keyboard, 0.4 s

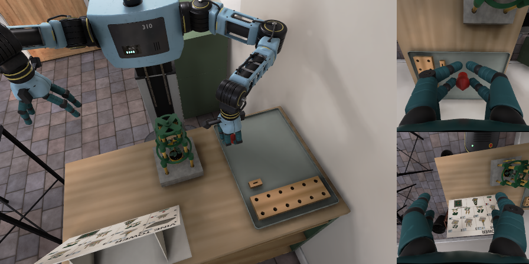R -441 506 453, 0 100 0, 99 0 16, 112, tips 19 -66 131, 19 66 131, -19 66 131, -19 -66 131. L 63 723 491, 0 100 -1, -28 1 96, 5, tips 19 13 128, 19 -8 127, -19 -19 131, -19 19 131. Base. Camera 951, -5 81 59, 100 6 0

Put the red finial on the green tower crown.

L> a82 r52 w10 x1
